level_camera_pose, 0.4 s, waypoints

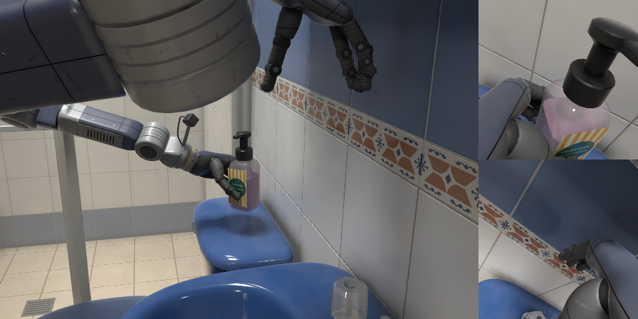R 94 83 608, 0 100 0, 98 0 20, 96, tips 15 -12 123, 21 106 124, 4 106 125, -13 107 122, -28 104 102. L 13 387 1017, 65 62 -45, -58 2 -81, 51, tips 15 -13 124, 21 -79 125, 4 -80 125, -13 -79 122, -28 -75 109. Camera 1203, 0 29 96, 100 0 0
R524521402500600500598500520096t500500500i500500500m500500500r500500500l500500500 L503597504565562455442502419051t500500500i500500500m500500500r500500500l500500500

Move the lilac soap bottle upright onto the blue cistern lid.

R523521402500600500598500520096 L500606518565562456443501418036t502468492i500519497m500511498r500505499
